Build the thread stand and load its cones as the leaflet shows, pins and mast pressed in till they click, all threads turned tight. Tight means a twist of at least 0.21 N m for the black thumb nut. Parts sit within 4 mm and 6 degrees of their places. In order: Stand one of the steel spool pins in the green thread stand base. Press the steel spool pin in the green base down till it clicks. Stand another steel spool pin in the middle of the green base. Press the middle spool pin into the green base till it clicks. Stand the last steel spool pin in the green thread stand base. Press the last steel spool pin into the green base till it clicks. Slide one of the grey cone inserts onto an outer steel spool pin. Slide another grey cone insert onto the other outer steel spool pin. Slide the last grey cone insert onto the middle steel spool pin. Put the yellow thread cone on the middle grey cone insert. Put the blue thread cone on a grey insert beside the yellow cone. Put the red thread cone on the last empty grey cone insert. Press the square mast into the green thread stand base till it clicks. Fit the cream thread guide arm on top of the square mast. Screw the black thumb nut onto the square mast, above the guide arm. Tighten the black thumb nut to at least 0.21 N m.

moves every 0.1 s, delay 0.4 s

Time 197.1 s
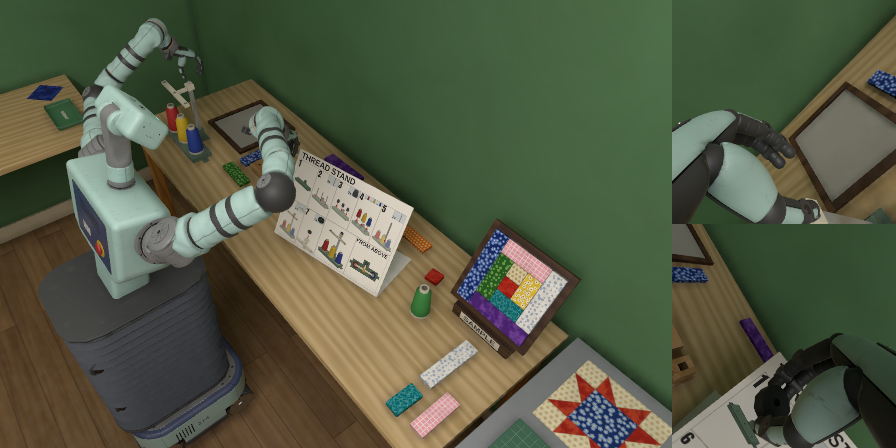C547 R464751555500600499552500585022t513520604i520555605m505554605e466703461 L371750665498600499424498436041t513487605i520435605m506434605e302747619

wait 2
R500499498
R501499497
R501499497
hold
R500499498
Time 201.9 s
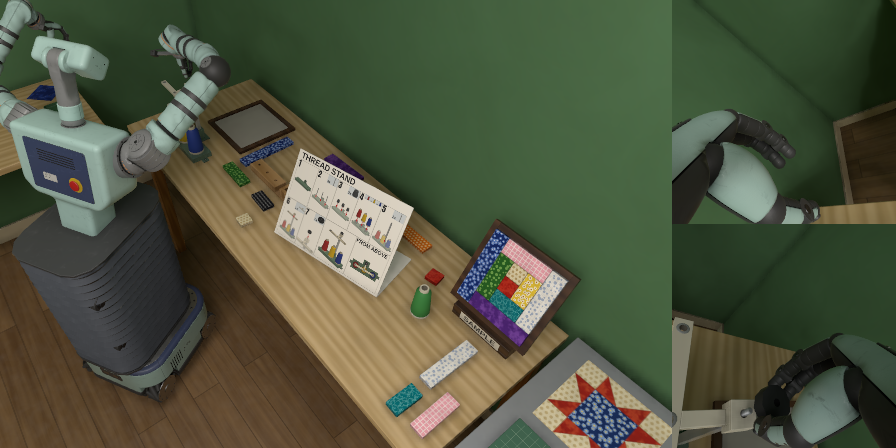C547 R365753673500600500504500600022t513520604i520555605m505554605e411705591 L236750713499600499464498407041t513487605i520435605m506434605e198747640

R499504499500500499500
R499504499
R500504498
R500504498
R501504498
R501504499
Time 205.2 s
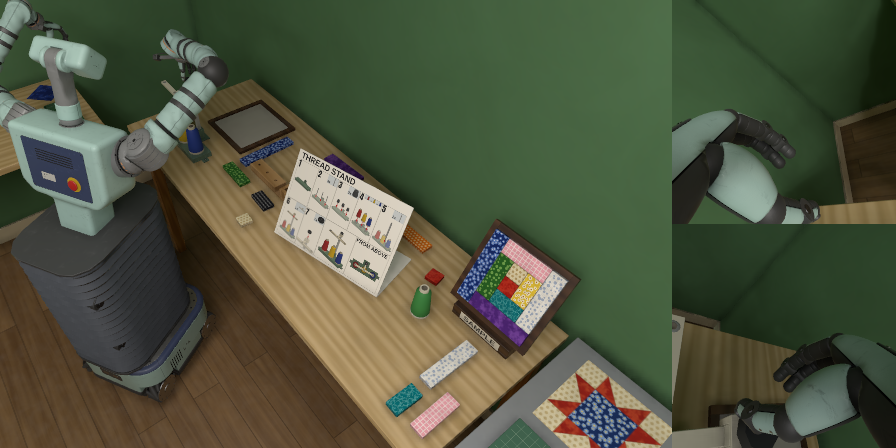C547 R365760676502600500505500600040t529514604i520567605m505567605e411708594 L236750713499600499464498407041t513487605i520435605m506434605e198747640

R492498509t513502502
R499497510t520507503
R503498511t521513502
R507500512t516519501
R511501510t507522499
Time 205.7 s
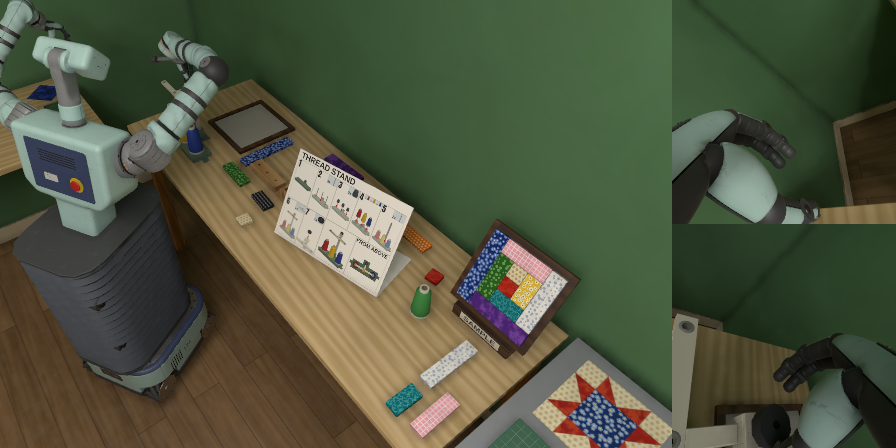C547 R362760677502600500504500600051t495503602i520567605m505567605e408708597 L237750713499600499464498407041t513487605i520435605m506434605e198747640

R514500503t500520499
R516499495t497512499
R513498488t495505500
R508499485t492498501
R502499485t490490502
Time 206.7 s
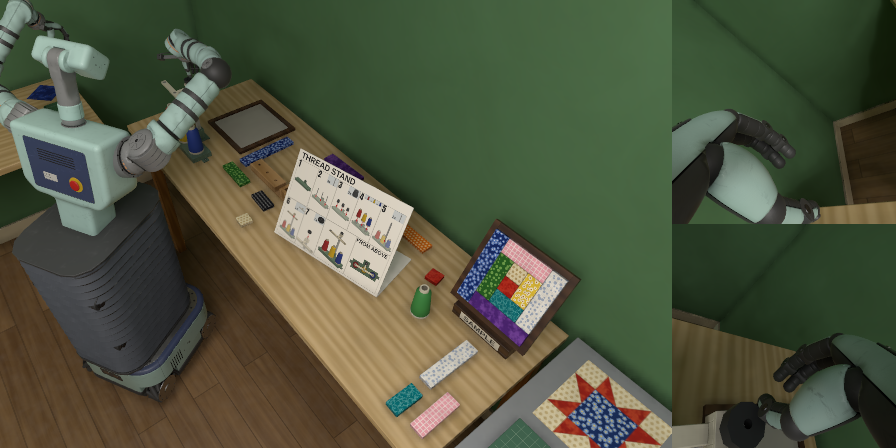C547 R367760678502600500504499600020t517534600i520567605m505567605e411708594 L237750714499600499464498407041t513487605i520435605m506434605e198747640

R489499499t512477501
Rt511493500
Rt505509501
Rt502514501
Rt500512501
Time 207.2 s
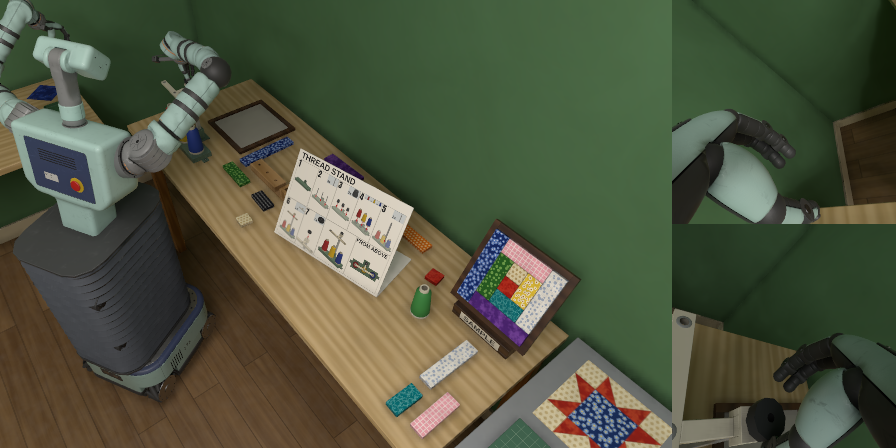C547 R362760676502600500503500600053t506501603i520567605m505567605e409707595 L237749713499600499464498407041t513487605i520435605m506434605e198747640

Rt500507500
R500498498t500506500
Rt499506500
Rt499506500
Rt499506500
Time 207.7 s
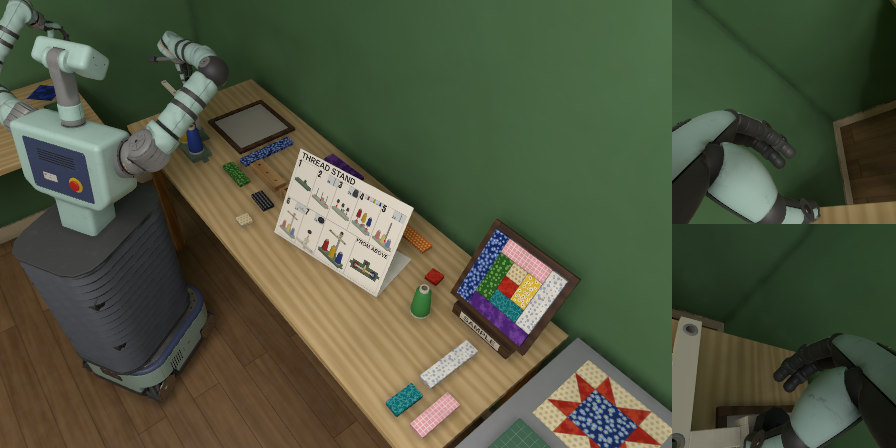C547 R362760676502600500503500600047t513507604i520567605m505567605e409708595 L237750713499600499464498407041t513487605i520435605m506434605e198747640

R501498499t499507500
hold
R500499502t499507499
R498499507t499507499
R499499510t499508499
R503499512t498510499
R508499511t497510499
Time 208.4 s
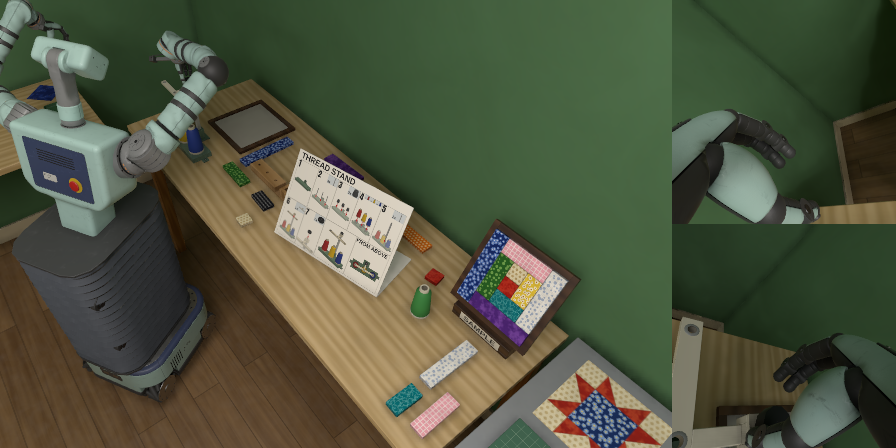C547 R362760676502600500503500600045t513510605i520567605m505567605e408708596 L237750713499600499464498407041t513487605i520435605m506434605e198747640

R513499507t495509499
R515499502t492506499
R515499496t491501500
R513499491t491496500
R508499487t493492501
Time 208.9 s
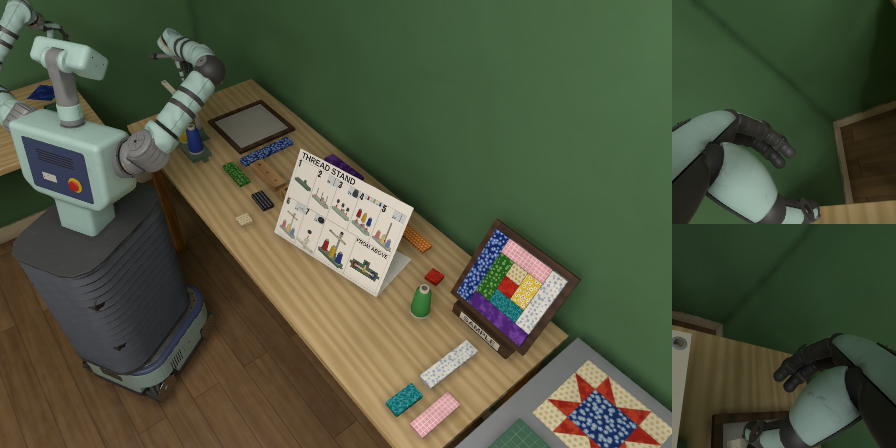C547 R362760681502600500504500600039t518515604i520567605m505567605e407709598 L236750713499600499464498407041t513487605i520435605m506434605e198747640

R503499486t496490501
R498499487t500490501
R494499489t502491501
R491499492t504493501
R489499496t505496500
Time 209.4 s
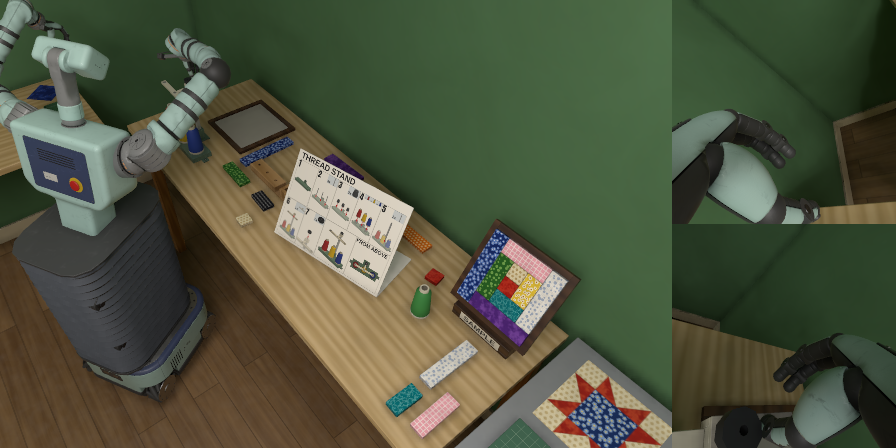C547 R368760679501600500504500600035t508519603i520567605m505567605e411709594 L237750713499600499464498407041t513487605i520435605m506434605e198747640

R488499500t506498500
R491498505t505500500
R494498508t504503500
R498499510t502504500
R503499510t501506500
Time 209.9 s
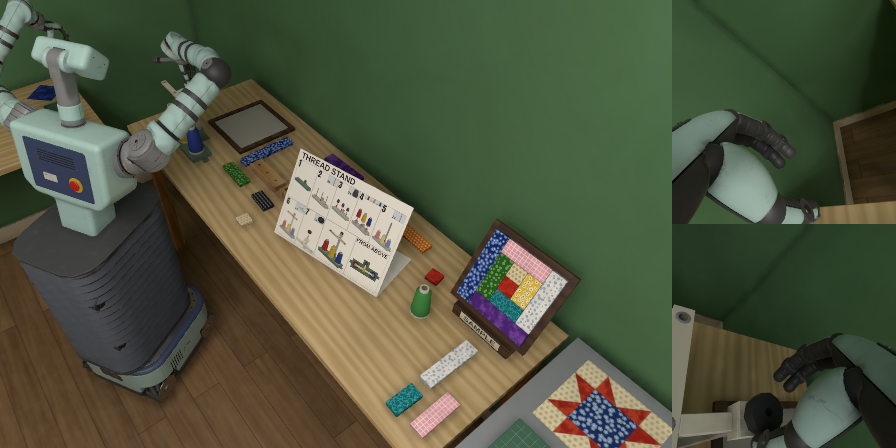C547 R363760675502600500503500600047t510508604i520567605m505567605e409708595 L237750713499600499464498407041t513487605i520435605m506434605e198747640

R507499509t499508500
R512499507t497510500
R515499503t493511500
R516499498t491510500
R516500493t487507500
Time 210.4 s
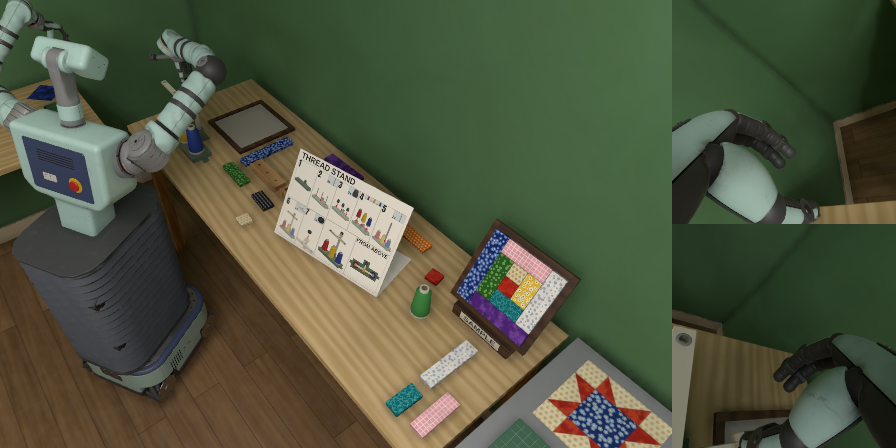C547 R361760680502600500503500600050t518505604i520567605m505567605e406709598 L236750713499600499464498407041t513487605i520435605m506434605e198747640

R513501488t486499501
R508501485t484492501
R500500484t487486501
R493499486t492484501
R489499490t498487500
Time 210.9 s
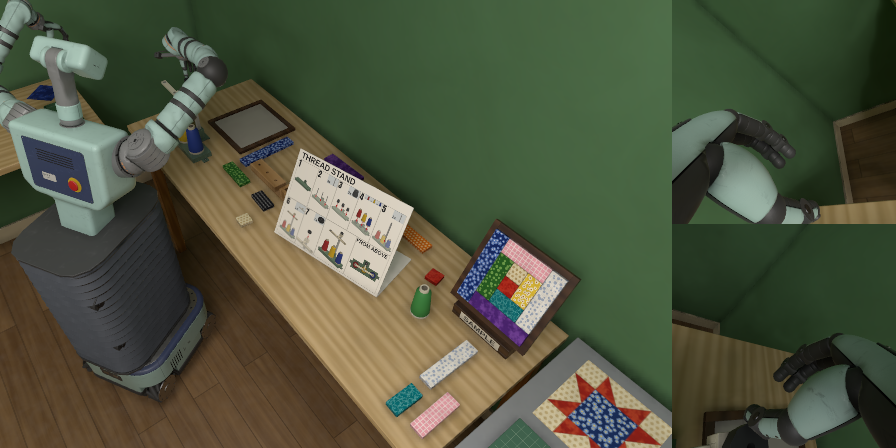C547 R366760681502600500504500600031t522524603i520567605m505567605e409709596 L236750714499600498464498407041t513487605i520435605m506434605e198747640

R489499496t505495501
R490499501t508499501
R492499505t508502500
R493499508t508505500
R496499510t507507500
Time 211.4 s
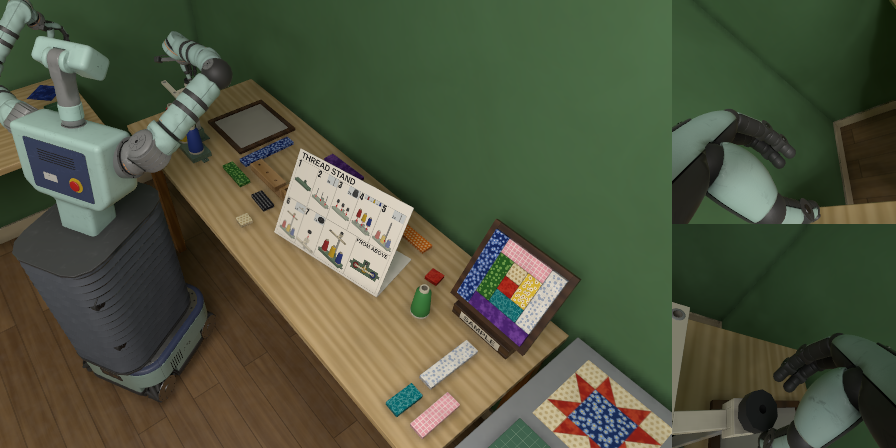C547 R365760675502600500503500600044t504510604i520567605m505567605e410708594 L236750713499600499464498407041t513487605i520435605m506434605e198747640

R502499512t505510500
R505499510t502511500
Rt498511500
Rt496509499
Rt494506499
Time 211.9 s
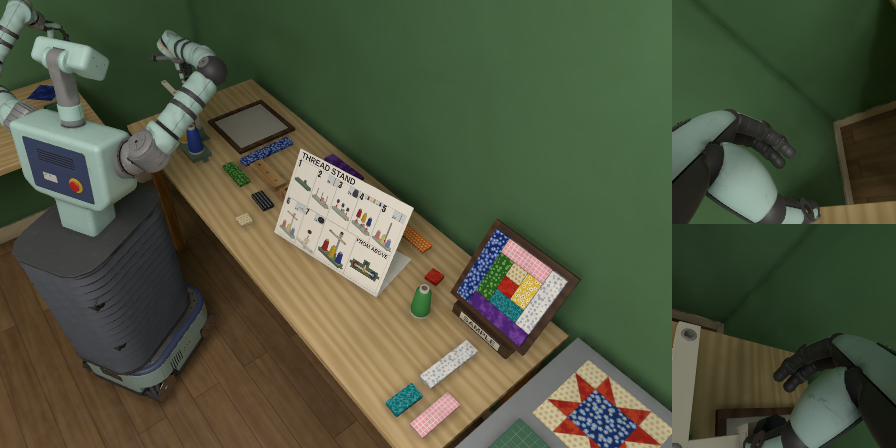C547 R361760679502600500503500600049t515505604i520567605m505567605e407709598 L236750713499600499464498407041t513487605i520435605m506434605e198747640

Rt493503499
R504498499t492501500
R508498501t492499500
R513499501t492497500
R515499497t491494500
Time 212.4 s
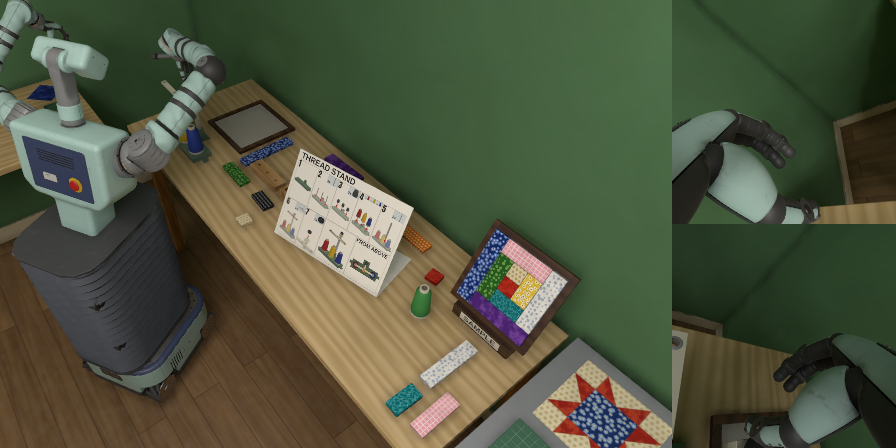C547 R362760681502600500504500600037t518517604i520567605m505567605e406709598 L236750713499600499464498407041t513487605i520435605m506434605e198747640

R514499493t491491501
R511500488t493488501
R506500486t496486501
R499499486t500487500
R495498488t503493500
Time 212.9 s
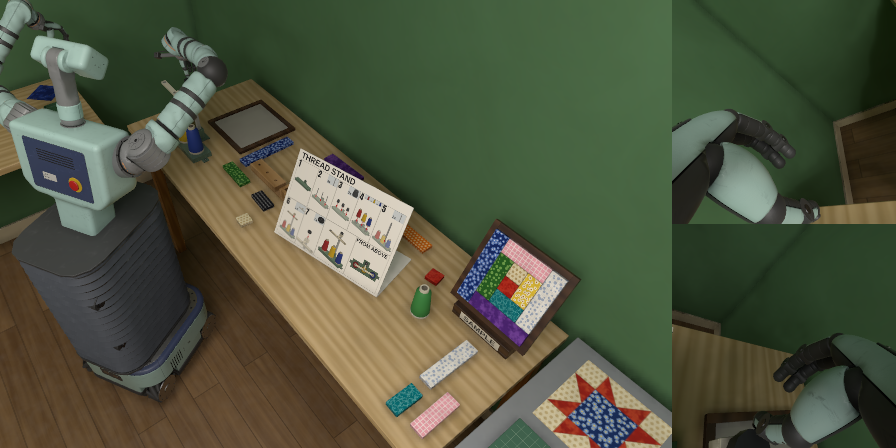C547 R366760682502600500504500600032t512522603i520567605m505567605e409710597 L236750714499600499464498407041t513487605i520435605m506434605e198747640

R492498491t505501500
R490499495
R490499499t503504500
R490499503t504504500
R492499507t505505501
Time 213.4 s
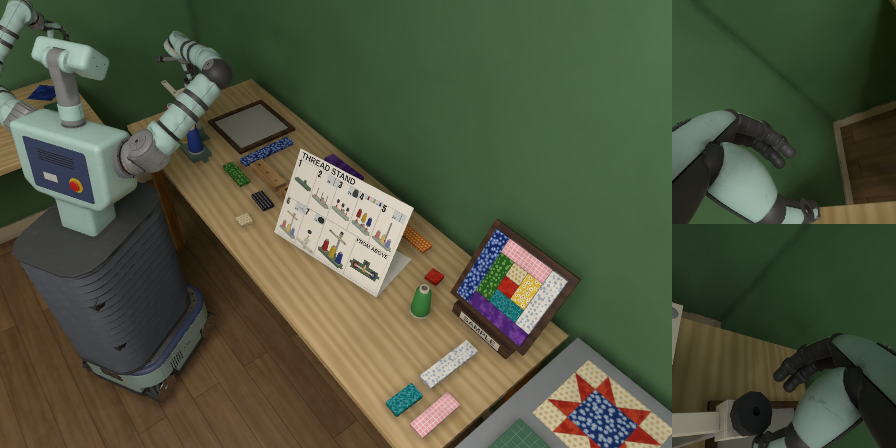C547 R366760676502600501503499600047t508508604i520567605m505567605e411708593 L237750713499600499464498407041t513487605i520435605m506434605e198747640

R495499510t505507501
R501499512t504509500
R506499511t501510500
R511499508t498510499
R514499504t495509499
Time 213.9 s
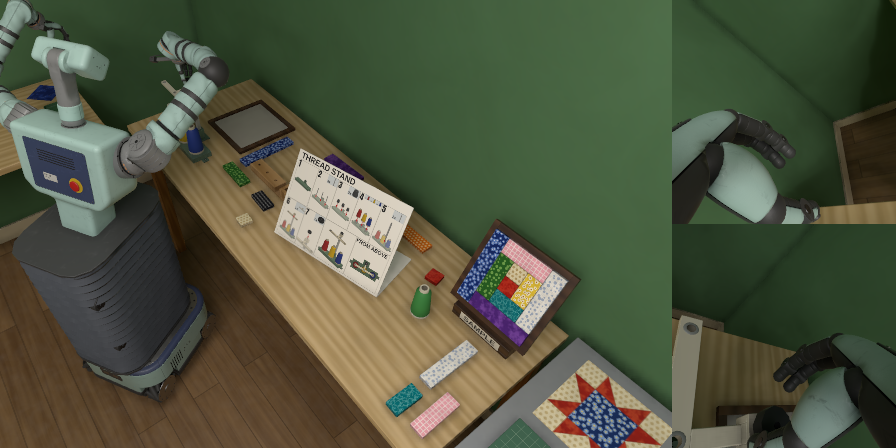C547 R361760677502600500503500600048t512506604i520567605m505567605e407708597 L237750713499600499464498407041t513487605i520435605m506434605e198747640

R516499499t492506499
R515499494t490500500
R512499489t489495501
R507500486t491490501
R501499485t494487502
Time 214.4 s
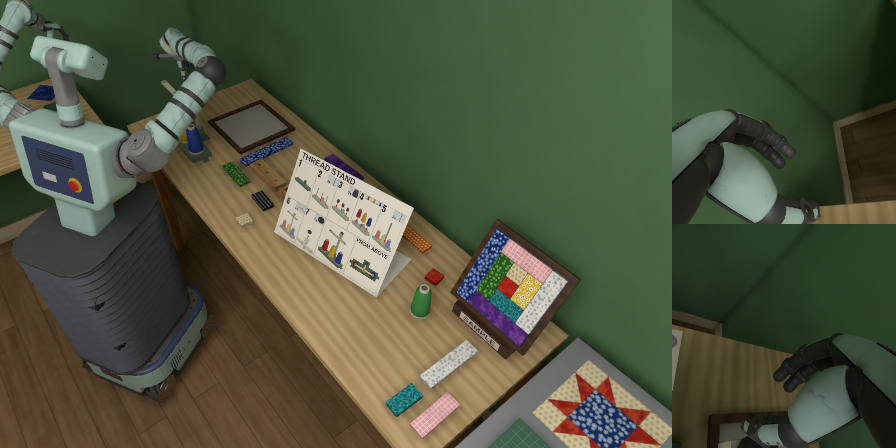C547 R364760682502600500504500600035t521520604i520567605m505567605e408710598 L236750714499600499464498407041t513487605i520435605m506434605e198747640

R495499486t498485501
R490499490t501487501
R489498494t503491500
R489499499t505495500
R491499504t504502500
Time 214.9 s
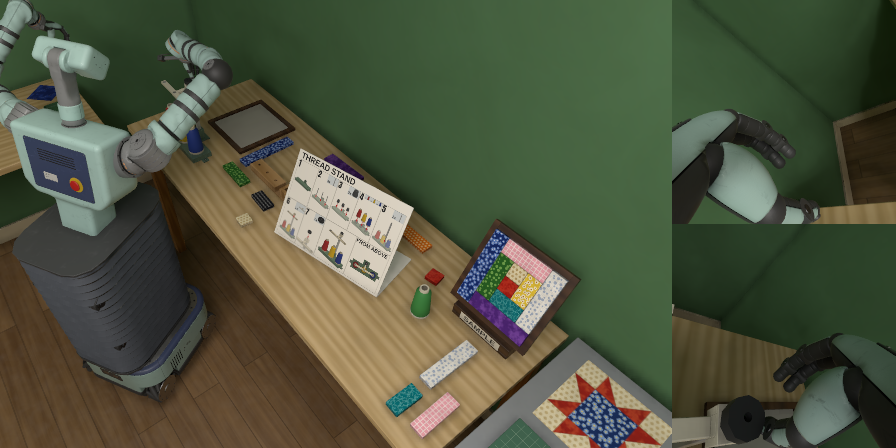C547 R368760677502600500504500600037t507517604i520567605m505567605e412709593 L237750713499600499464498407041t513487605i520435605m506434605e198747640

R494498507t503505500
R495498506t503507500
R495499498t502508500e495498503
R495499490t501510500e499496498
R501499486t501508500e504497494
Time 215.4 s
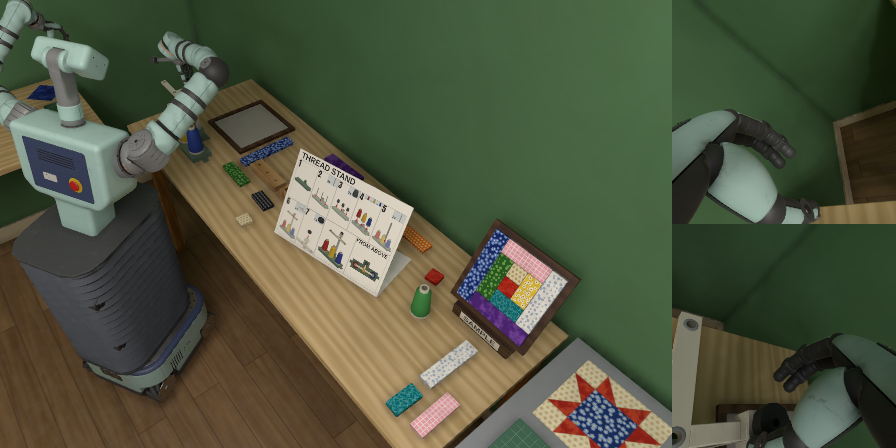C547 R362760677502600500503500600049t511506604i520567605m505567605e408708596 L237750713499600499464498407041t513487605i520435605m506434605e198747640

R508499486t500501500
R513498490t499498500
R513498494
R507499496
hold
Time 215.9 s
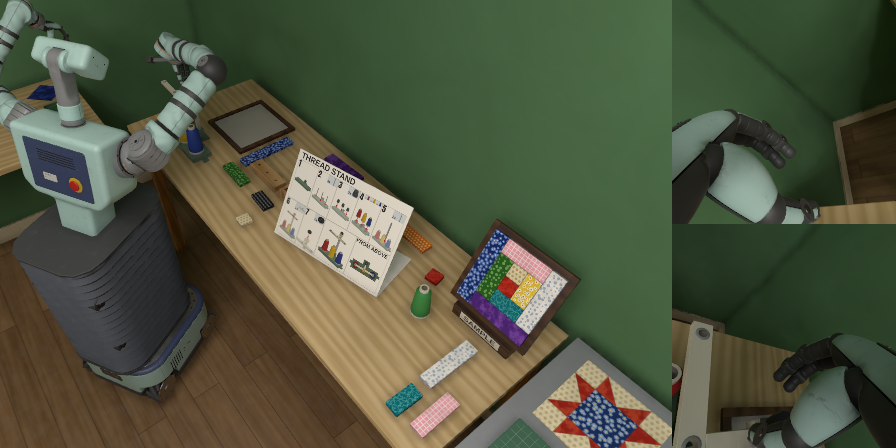C547 R360761674502600500503500600040t514515604i520567605m505567605e409707594 L236750713499600499464498407041t513487605i520435605m506434605e198747640

hold
hold
hold
hold
R500497500
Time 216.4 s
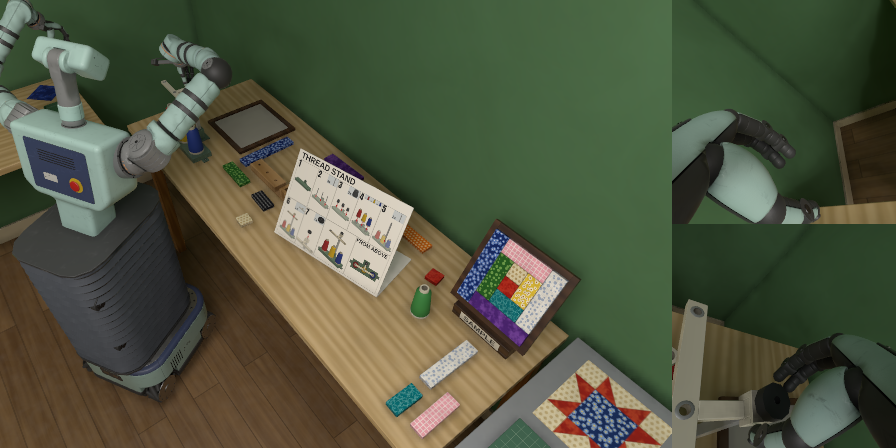C547 R364760672502600500503500600042t513512604i520567605m505567605e412707592 L237750713499600499464498407041t513487605i520435605m506434605e198747640

R496497507
R493498514
R493499514
R495499512
R501499511t500505500
R506499511t499508500
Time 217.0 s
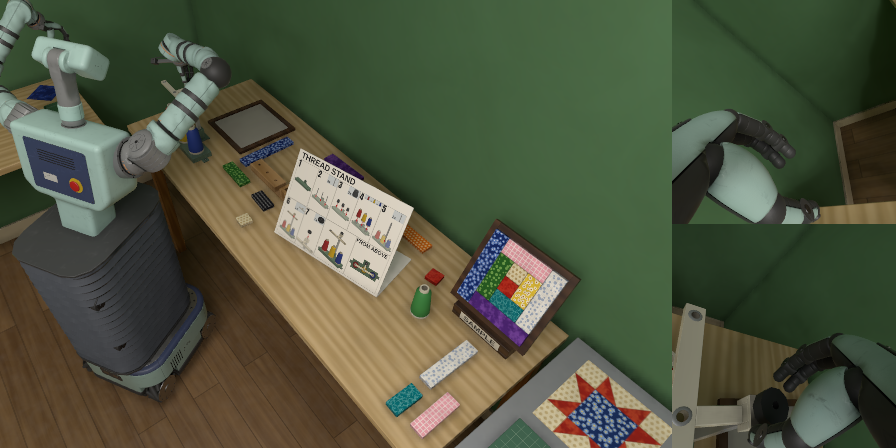C547 R363760674502600500503500600043t513512604i520567605m505567605e409707595 L237750713499600499464498407041t513487605i520435605m506434605e198747640

R510499509t497510500
R513499505t494511500
R516499500t490511499
R517500495t489509499
R516500490t487502500
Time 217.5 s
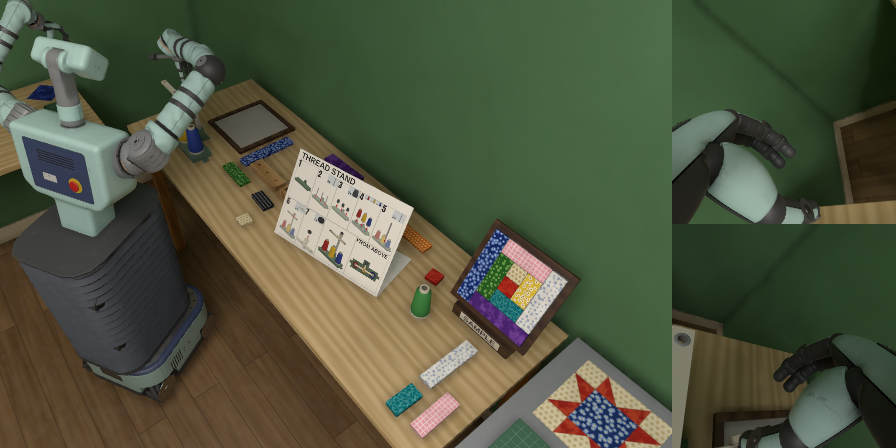C547 R361760681501600500504500600048t519506605i520567605m505567605e406709598 L236750713499600499464498407041t513487605i520435605m506434605e198747640

R510500486t484496500
R504500484t484490501
R497500484t489486501
R491499489t496489501
R489499494t505494501
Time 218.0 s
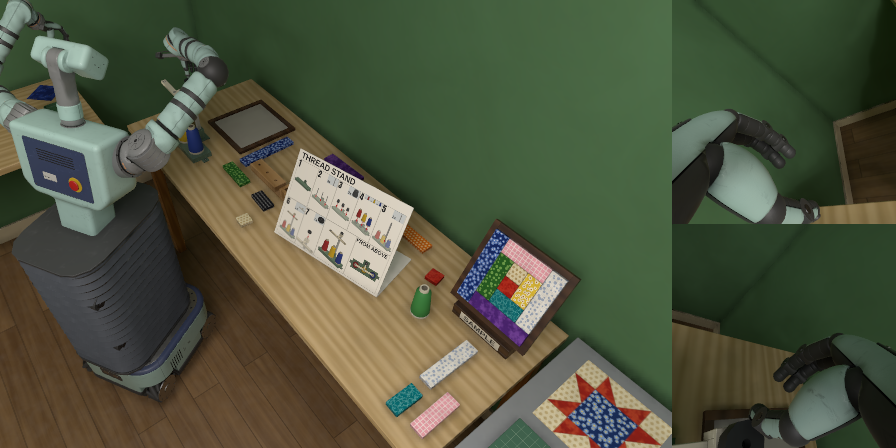C547 R367760680501600500504500600029t516525603i520567605m505567605e410709595 L237750714499600498464498407041t513487605i520435605m506434605e198747640

R489499499t508498501
R490498503t509501500
R492498507t509503500
R493498509t511506500
R497498511t513510501
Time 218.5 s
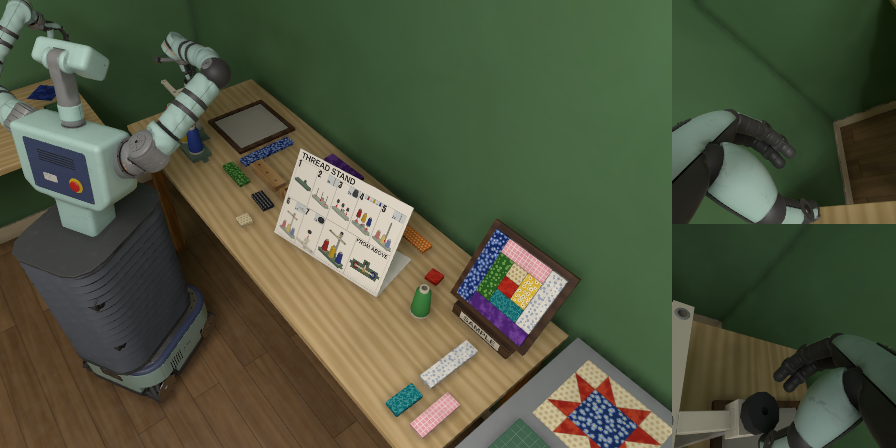C547 R364760675502600500503500600044t506510604i520567605m505567605e410707594 L236750713499600499464498407041t513487605i520435605m506434605e198747640

R501498513t514515501
R505498513t514519500
R508499511t513525499
R510499507t510530499
R510499504t507534497
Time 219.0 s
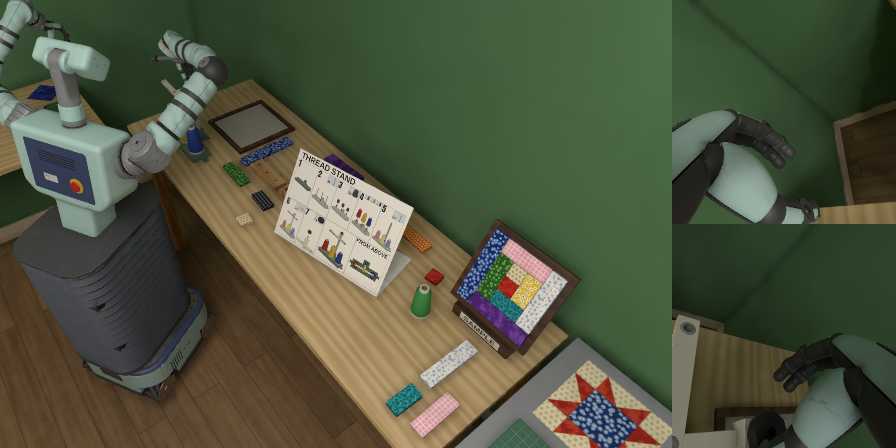C547 R363760678502600500503500600057t507498604i520567605m505567605e407709597 L237749712498600499464498407041t513487605i520435605m506434605e198747640

R509499500t503537496
R507499496t501539495
R503499495t499538493
R500499494t495537493
R496499495t494535492
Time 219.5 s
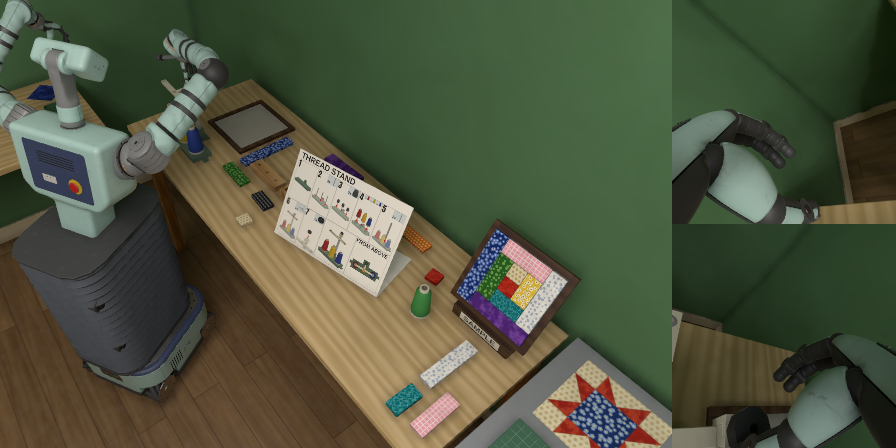C547 R366760679501600500503500600058t521496604i520567605m505567605e410709596 L237749712499600499464498407041t513487605i520435605m506434605e199747640

R492498498
R490498502t496529492
R490498507t499527493
R491497511t502526494
R492498513t505526494
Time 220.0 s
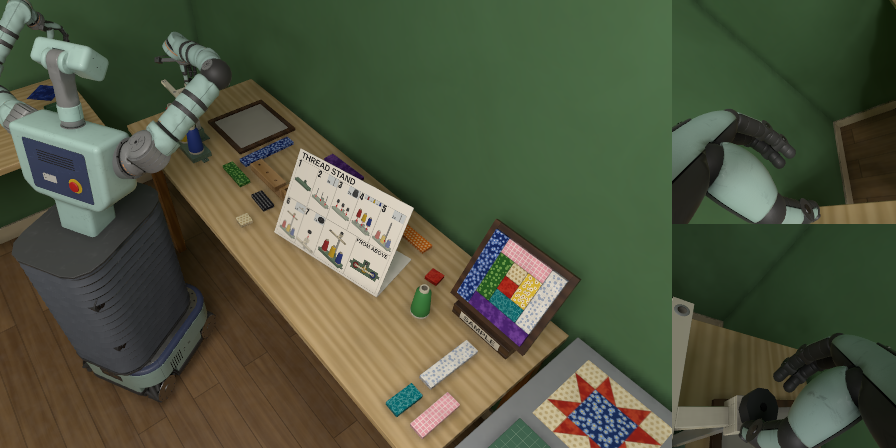C547 R365760674502600500503500600041t517513604i520567605m505567605e411708594 L237750713499600499464498407041t513487605i520435605m506434605e199747640

R492498507t508528494
R492499499t511530495
R496499494t512530495
R502498491t513527495
R511498491t505514496
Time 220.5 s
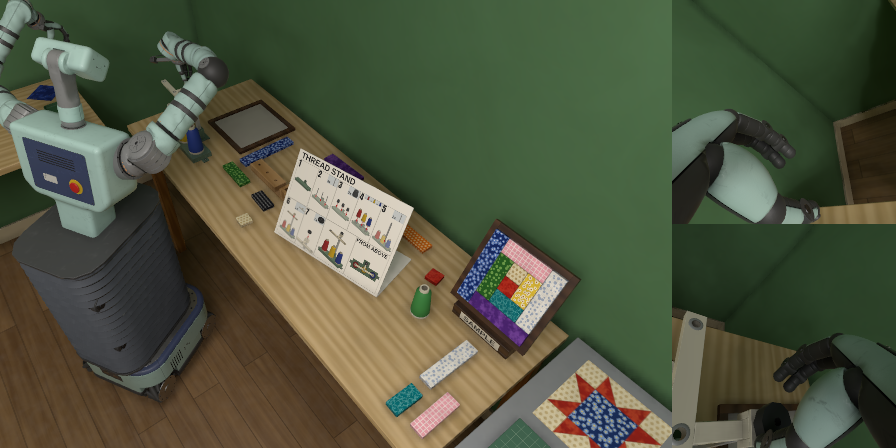C547 R362760676501600500503500600046t505508604i520567605m505567605e408708596 L237749712498600499464499407041t513487605i520435605m506434605e199747640

R515498491t502501500
R512498493t498494502
Rt493488504
Rt491482505
Rt489477505
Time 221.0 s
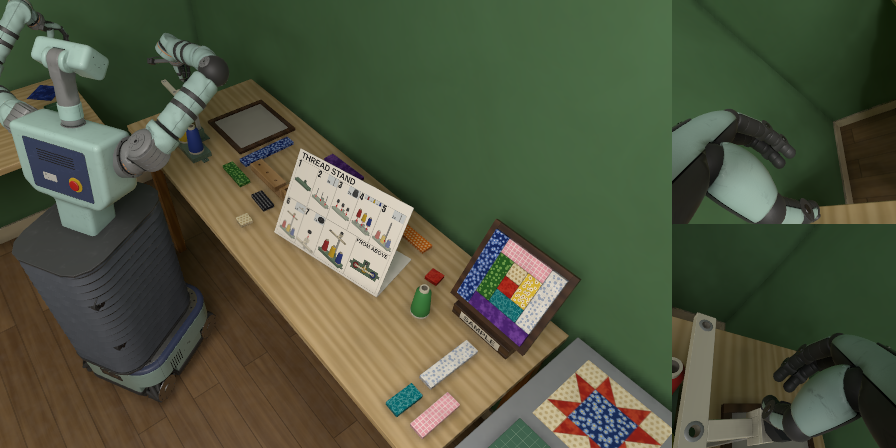C547 R362761673502600500503500600019t521536600i520567605m505567605e411707593 L236750714499600498464498407041t513487605i520435605m506434605e198747640

R502498497t487473504
Rt485471503
Rt487483500
Rt497497500
Rt502504501
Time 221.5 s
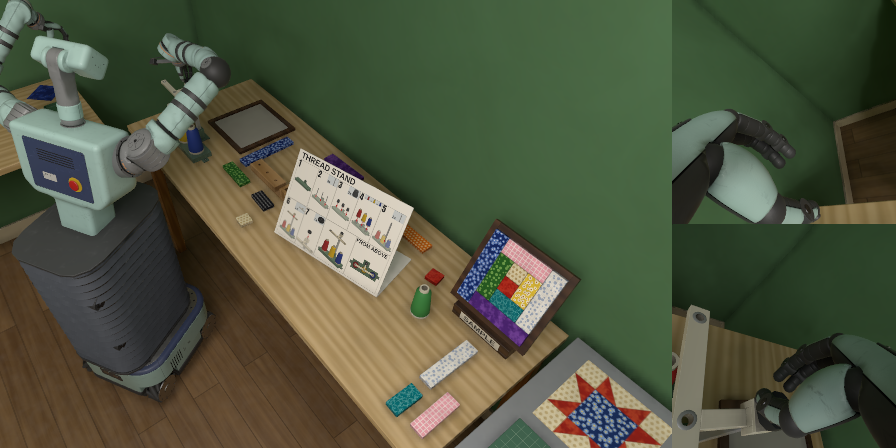C547 R363760673502600500503500600026t523528602i520567605m505567605e411707592 L236750714499600498464498407041t513487605i520435605m506434605e198747640

hold
hold
Rt501502500
Rt501498500i500503500m500503500
hold
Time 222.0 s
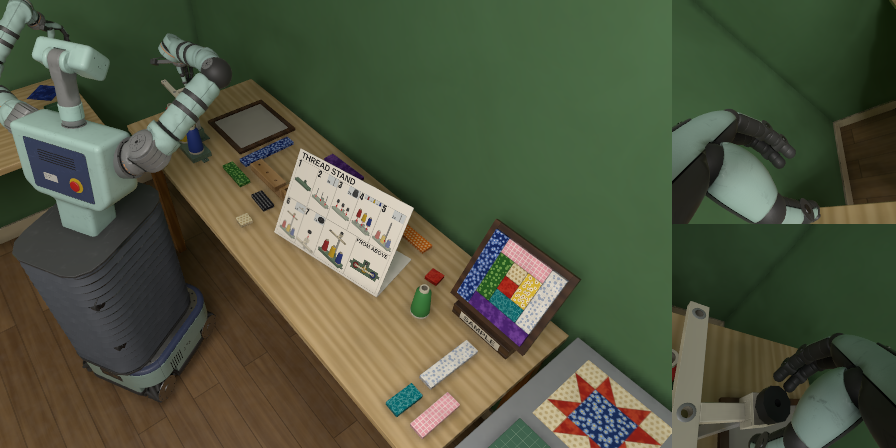C547 R363760672502600500503500600045t511509604i520567605m505567605e411707592 L237750713499600499464498407041t513487605i520435605m506434605e198747640

hold
Rt500499500
hold
hold
hold
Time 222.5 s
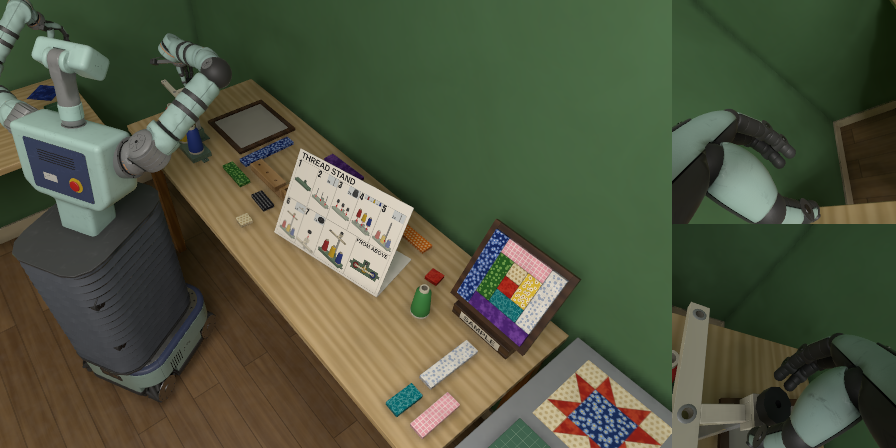C547 R363760672502600500503500600047t513510605i520569605m505569605e411707592 L237750713499600499464498407041t513487605i520435605m506434605e198747640

hold
R500499499
hold
R500499499
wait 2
R503498498t500502500i500498500m500498500
R504498499t500504500
R499498506t500508499i500496500m500496499
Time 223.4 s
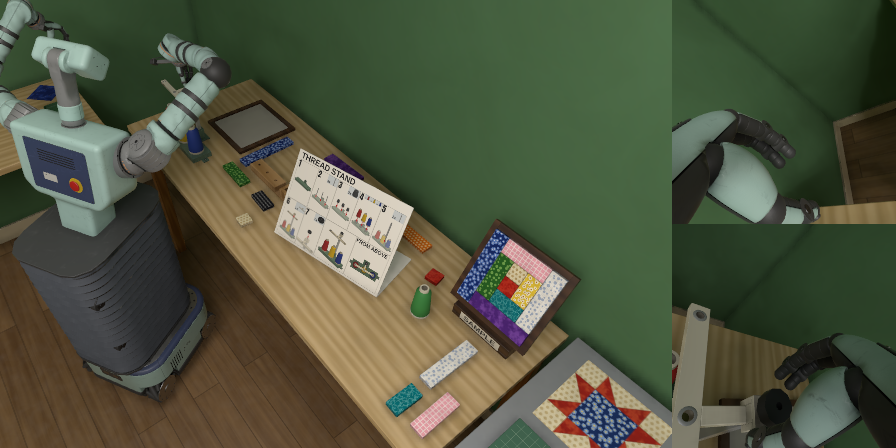C547 R363760672502600500503500600048t513509605i520569605m505570605e411707593 L237750713499600499464498407041t513487605i520435605m506434605e198747640

R494498513t500501500i500499500m500499500
R493499514i500499500m500499500
R495499512
R500499512t501506500
R504499512t501511500
R509498510t501516500
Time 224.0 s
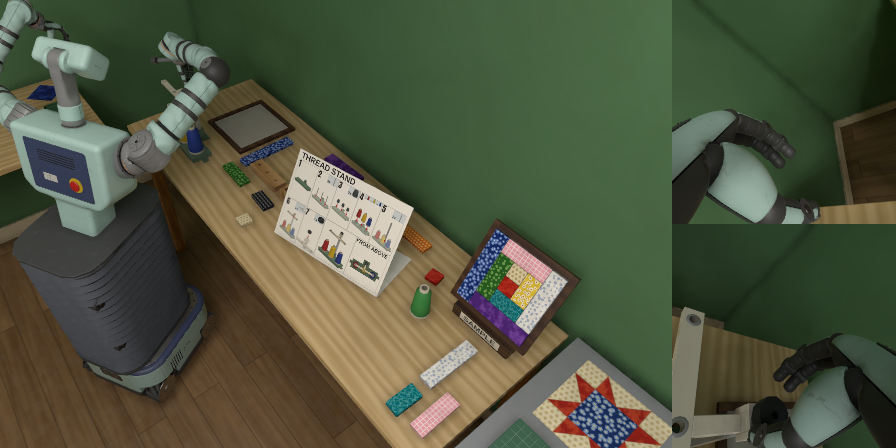C547 R362760676502600500503500600046t512508605i520567605m505567605e408708596 L237750713499600499464498407041t513487605i520435605m506434605e198747640

R512499508t499521500
R514499505t496524499
R516499502t493527499
R515499498t490530498
R512499494t487533497
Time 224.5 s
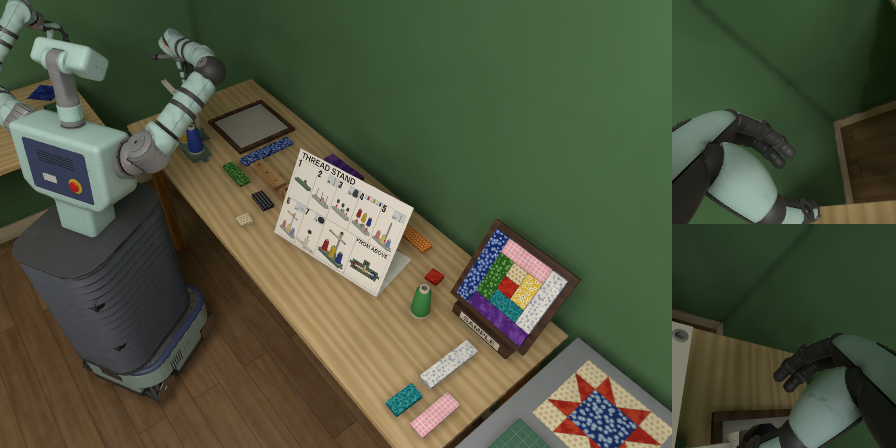C547 R363760680502600500503500600059t518496604i520567605m505567605e407709598 L236749712499600499464499407041t513487605i520435605m506434605e199747640

R509499492t484535496
R505499491t482534495
R501499493t481531494
R497499497t481527494
R495499501t482524493
